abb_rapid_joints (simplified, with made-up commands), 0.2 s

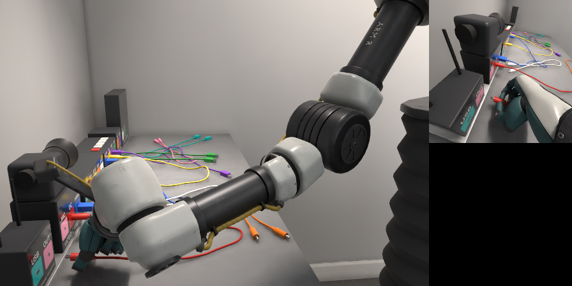R joints 31 5 50 -41 -82 138, 532 -421 801, 39 -27 -88, -57 -82 0, 0, tips 18 37 106, 18 57 108, 7 44 65, -10 41 57, -22 41 52. Torso joints 384. Base. Camera 652 96 1132, -58 -77 -26, -80 60 0
MoveAbsJ [30.9,5.0,50.1,-41.5,-82.3,138.3], v10, fine, tool0;
g_MoveTo 0.0;
Set_thumb [18.2,36.9,105.8];
Set_index [18.4,57.1,107.9];
Set_middle [6.8,44.0,64.7];
Set_ring [-9.9,41.0,57.2];
Set_little [-21.6,40.6,52.0];
Set_torso [384.1];
Set_base [0.0,0.0,0.0];

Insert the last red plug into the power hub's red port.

MoveAbsJ [30.5,5.1,53.7,-41.1,-84.7,136.1], v80, fine, tool0;
Set_thumb [19.2,49.9,97.8];
Set_index [21.4,41.1,97.9];
Set_middle [6.8,44.0,61.7];
Set_ring [-9.9,41.9,55.1];
Set_little [-21.4,41.0,50.6];
